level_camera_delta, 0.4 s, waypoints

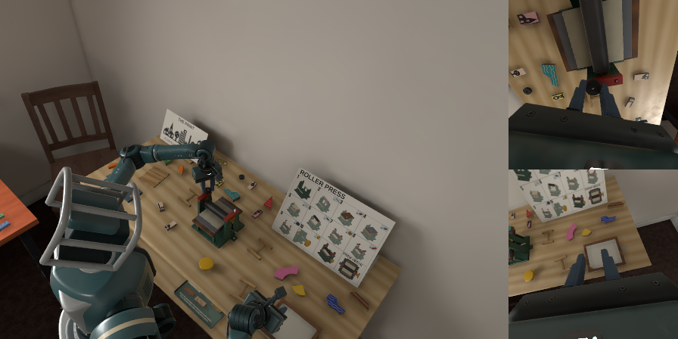R 119 1027 500, 47 72 51, 73 1 -68, 30. L -133 1134 1048, 1 100 -1, -91 0 -42, 25. Base. Camera 1298, 3 69 72, 100 -5 0

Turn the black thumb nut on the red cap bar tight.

R500500500 L500500500501539500496 B500500500
